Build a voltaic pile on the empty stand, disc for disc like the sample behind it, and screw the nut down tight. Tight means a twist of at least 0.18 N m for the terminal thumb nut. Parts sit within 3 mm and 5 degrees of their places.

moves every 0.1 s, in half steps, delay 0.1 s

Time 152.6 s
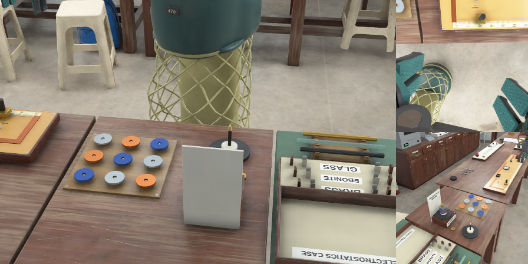C534 R364646635500600500410500544112e406531732

hold
B500500504
B501500513
B503500525
R504500496 B504500538
B505500549
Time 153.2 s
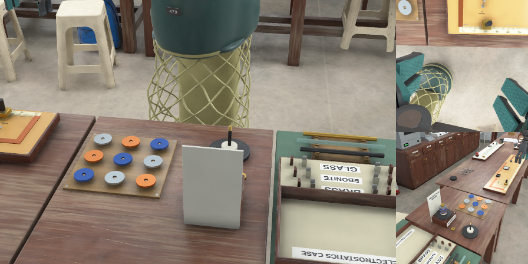C534 R371646628501600500408501539112e407531729

R504500498 B506500558
B507500566
R502500498 B508500572
B508501575
B508501575
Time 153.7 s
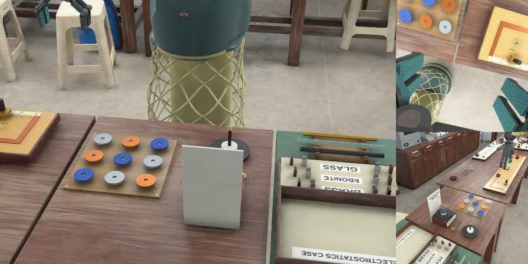C534 R406646598500600500401500516112e417531706

B508501573
B508500569
B507500563
B506500557
B505500547
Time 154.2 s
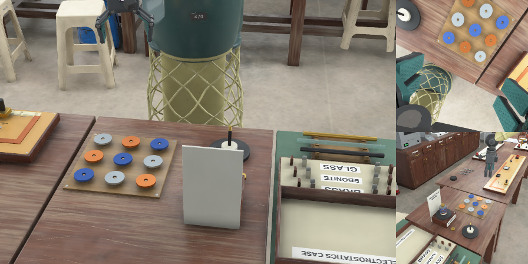C534 R452646578500600500401500490112e434531684

R499498502 B504500535
B503500523
R496498502
R496500502
hold
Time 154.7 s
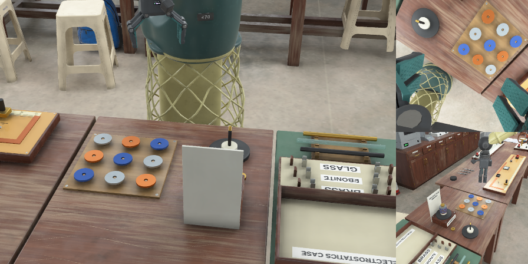C534 R469646573500600500402500481112e443531676

hold
hold
hold
R499498502
hold
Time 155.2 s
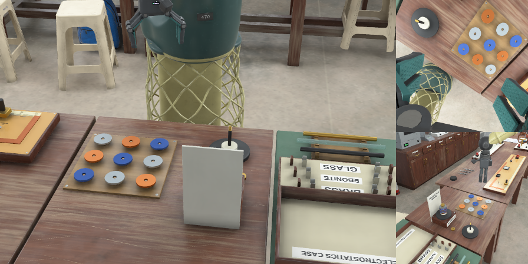C534 R468646573500600500402500481112e443531676

hold
hold
R499510487500500500460
R495524471
R490546446
R487562429
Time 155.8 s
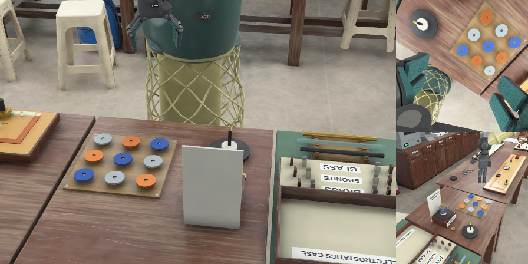C534 R468648571500600500402500481091e443533673

R487570422
R486576419
R487578422
R487582425
R488586430
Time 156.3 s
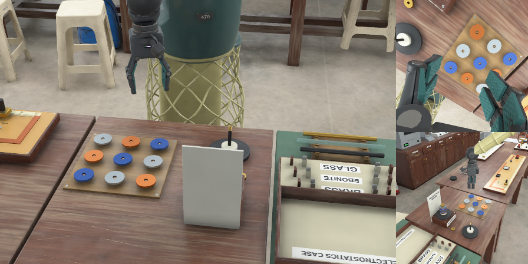C534 R464667550500600501402500481072e443547649

R490590436
R489594440
R491596448497500501500
R492600457
R495602468
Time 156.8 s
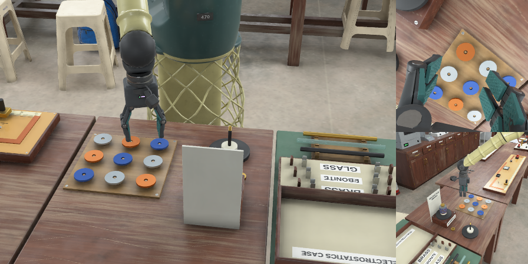C534 R461692532500600501402500481072e444565629

R497592479
R499576490
R501550496
R500530500
R501514503
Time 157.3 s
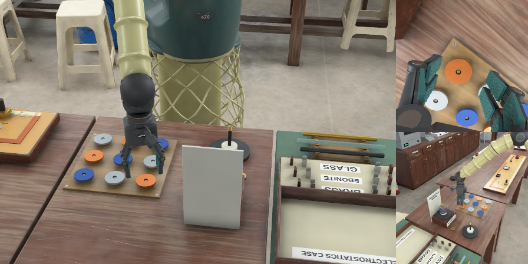C534 R460715527500600501402500481072e445580618

hold
hold
hold
hold
R502506504
R503514509
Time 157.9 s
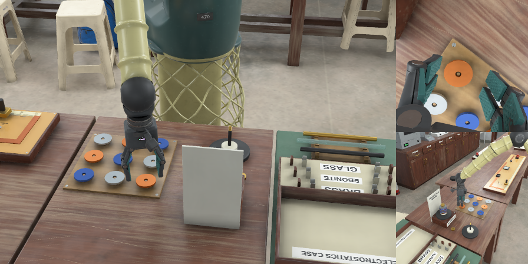C534 R460717527500600500402500481072e445581618

R504522512
R502524511
R501522506
R501520503
R502514501
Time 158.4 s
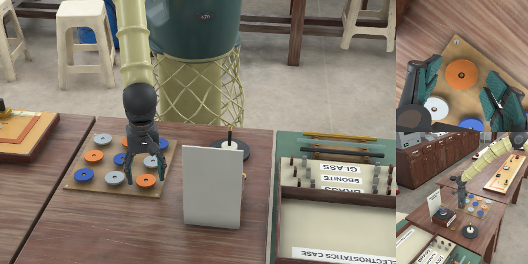C534 R460722529500600500402500481072e446583616

R502508501
hold
hold
R500500500500500500473
R500500500
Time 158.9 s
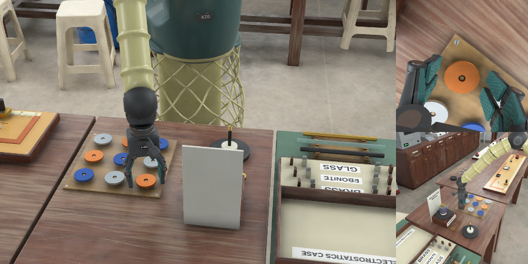C534 R460724529500600500402500481072e446584616

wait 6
R502498501
hold
hold
hold
R500482500
R502464501
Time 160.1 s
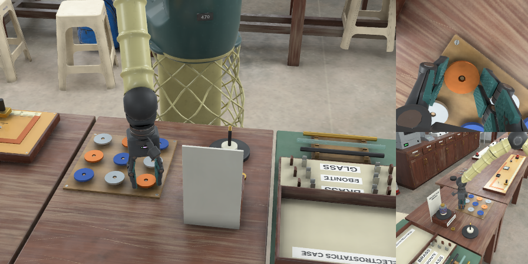C534 R460724529500600500402500481053e446584616

R506438506
R512420510
R530412520
R549422532
R565444543
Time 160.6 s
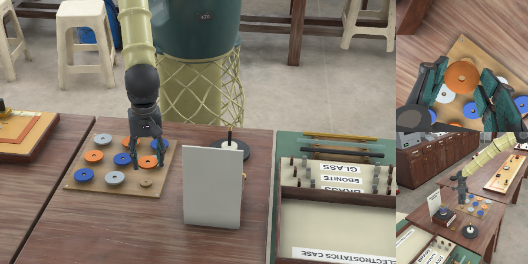C534 R464708532500600500402500481053e447573623

R577464550
R584484555
R584494555
R584498555
R585498556
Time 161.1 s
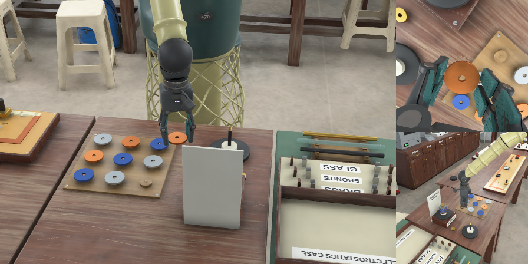C534 R482699544500600500402500481053e460563633

R585498556
R585498556
R584498555
R579500552
R567502544
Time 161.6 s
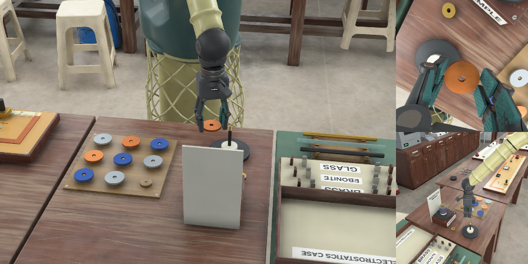C534 R507699561500600500402499481053e475559642

R551508536
R533512522
R517512511
R505508503
hold
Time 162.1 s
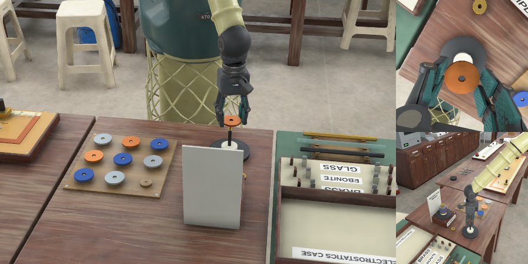C534 R520701569500600500402500481053e484559646

R500498500
hold
hold
R496502499
R492504497
R494506498
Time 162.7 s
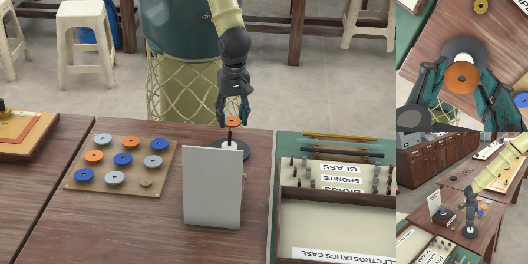C534 R519702569500600500402500481053e483559645

R498508499
R500514500
R502522501
R500534500
R500544500
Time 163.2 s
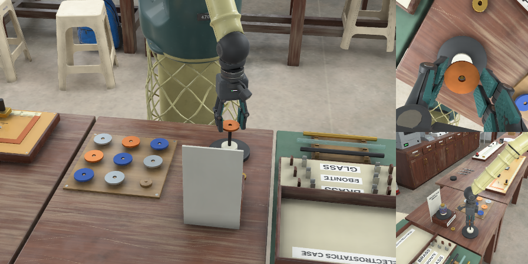C534 R519706568500600500402500481053e484561643

R500550500
R500548500
R502540501
R502528501
R499518502
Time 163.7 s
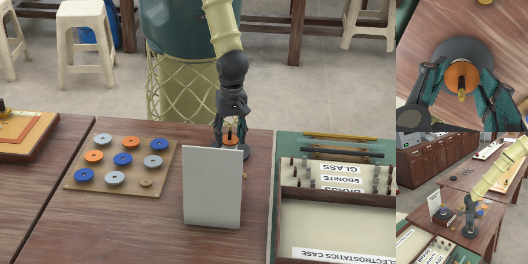C534 R519718568500600500402500481053e486568638

R499508502500500500519
R500502500
hold
hold
hold
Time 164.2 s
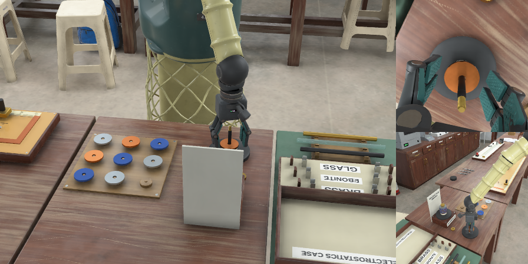C534 R519721568500600500402500481072e487570636

hold
R502484501
R502464501
R499438502
R496422502
R490428501
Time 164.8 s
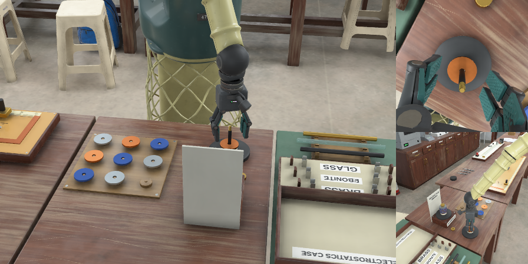C534 R519711568500600500402500481072e485565640

R476446504
R443470506
R412486507
R398500510
R392506511
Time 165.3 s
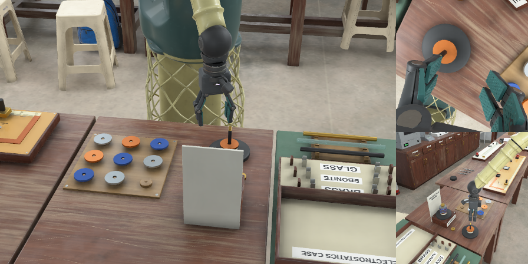C534 R504701570500600500402500481072e475556646

R394512512
R395518510
R400528511
R408540509
R433550507
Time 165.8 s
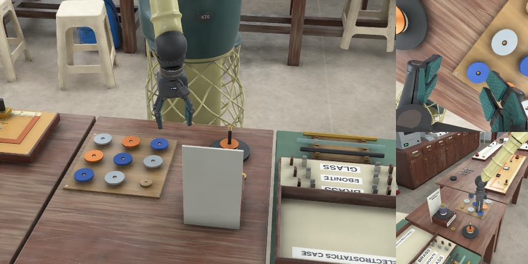C534 R475707573500600500402500481072e457553643

R458554506
R480542501
R494526501
R500512500
hold
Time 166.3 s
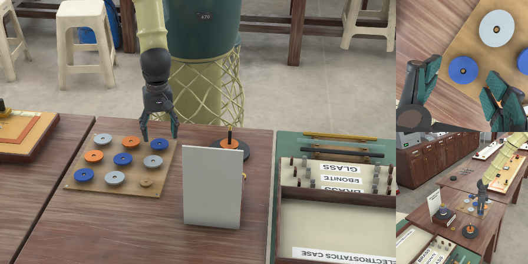C534 R467718574500600500402500481072e452558636

hold
R500510500
R498522499
R497526498
R498524499
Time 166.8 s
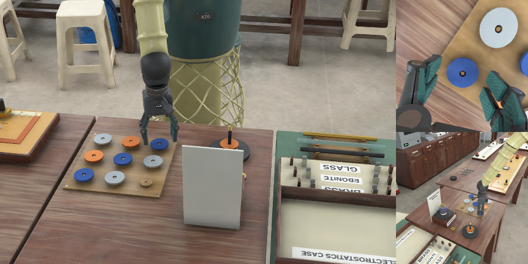C534 R467721573500600500402500481072e452560635

R500516500
R502508501
hold
hold
R500500500500500500473
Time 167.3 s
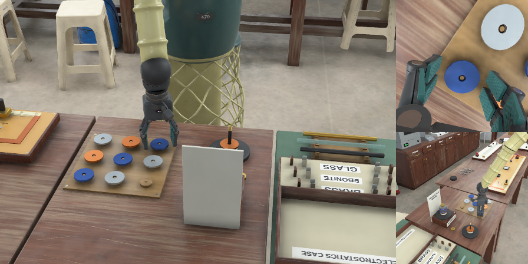C534 R467724573500600500402500481072e453563632

hold
hold
hold
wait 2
R500484500500500500490
R502466501
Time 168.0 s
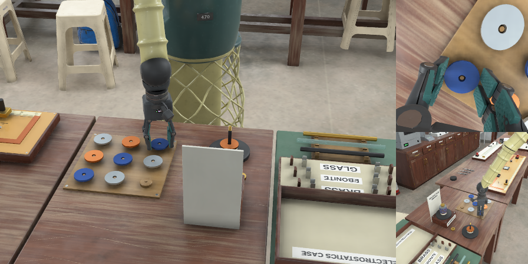C534 R467724573500600500402500481053e453563632

R507438500
R517416499
R540412497
R564424497e523468541
R584450493
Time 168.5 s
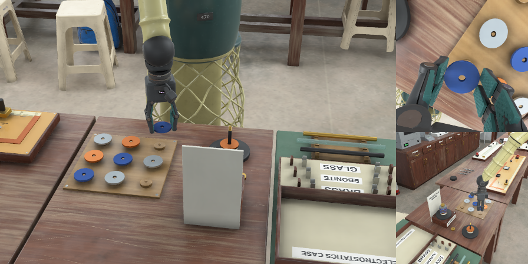C534 R471707573500600500402500481053e453553643

R596472491
R605488490
R606496491
R601500492
R596500491
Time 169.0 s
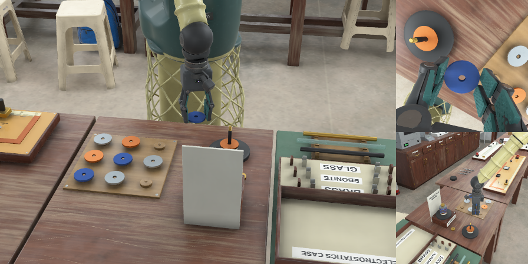C534 R497699570499600500402499481053e469553646

R585504494
R568508494
R544512495
R521512497
R507508500
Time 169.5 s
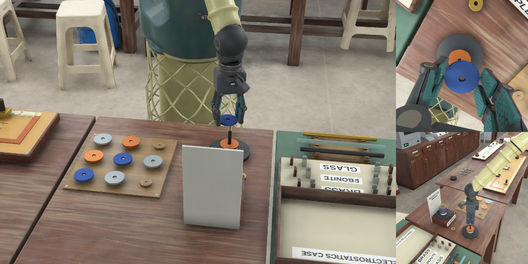C534 R518701569499600500402499481052e482558646

hold
hold
hold
R500506500
R501512498
R501520498
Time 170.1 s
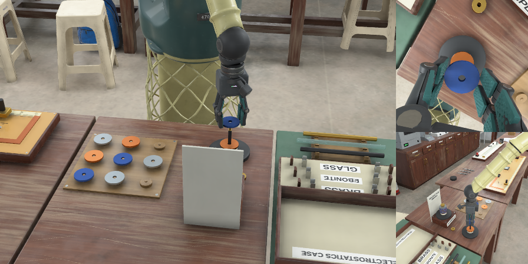C534 R519702569500600500402500481052e482559645

R500524500498500499500
R500532500
R500540500
R500546500
R500542500
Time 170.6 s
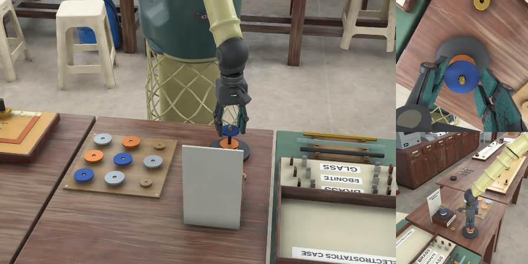C534 R519710568500600500402500481052e484563641

R500536500
R500528500
R500518500
R500510500499500502519
hold
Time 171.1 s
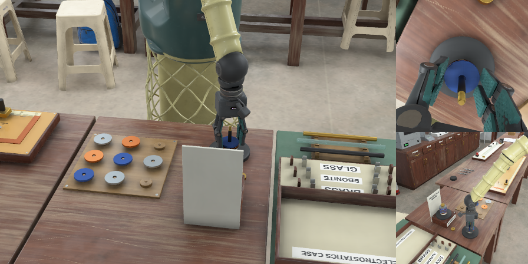C534 R519719568500600500402500481052e486568637

R500500500500500500500
hold
hold
R502498501
hold
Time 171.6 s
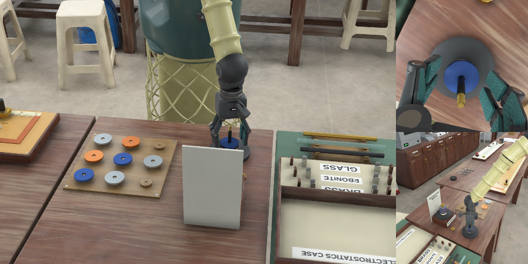C534 R518720568500600500402500481072e486569637

hold
hold
R500486500
R500468500
R499444502
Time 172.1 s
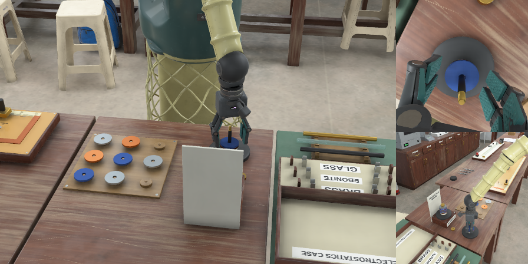C534 R519718568500600500402500481072e486568638

R498432503
R492434497
R480450494
R451470484
R423484476
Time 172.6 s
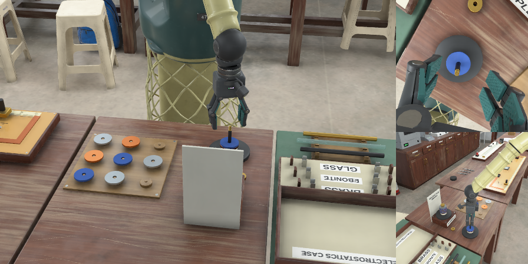C534 R515702567500600499402500481072e481559644

R409498471
R404504471
R407508470
R405508469
R404512471
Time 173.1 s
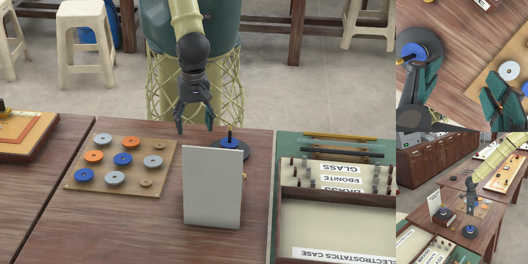C534 R490702559500600500402500481072e465558640

R404518471
R415530473
R424542477
R444550483
R466548490
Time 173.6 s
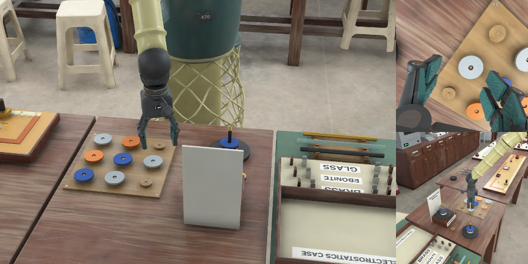C534 R467710552500600500402500481072e450563632

R484538495
R497522498
R502510501
hold
hold
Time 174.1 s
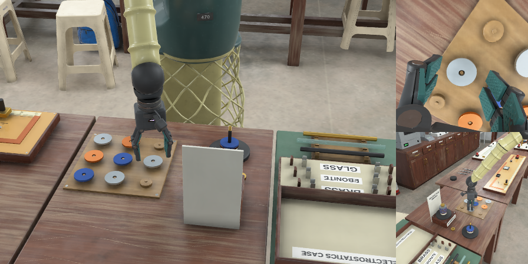C534 R464718551500600500402500481072e448568627

hold
R499510502
R499522502
R499526502
R500524500
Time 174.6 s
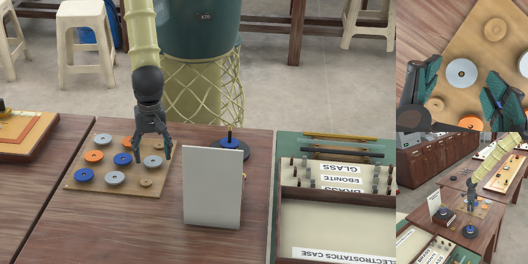C534 R463721551500600500402500481072e448569626

R502516501
R502508501
hold
hold
R500500500500500500473
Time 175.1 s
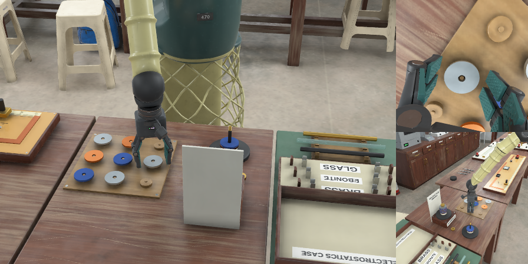C534 R463724551500600500402500481072e449572624

hold
hold
hold
hold
hold
R499482502
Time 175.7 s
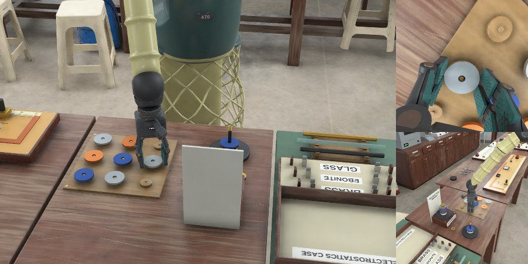C534 R463724551500600500402500481053e449572624

R502460501
R509430504
R523408508
R547410516
R571424523
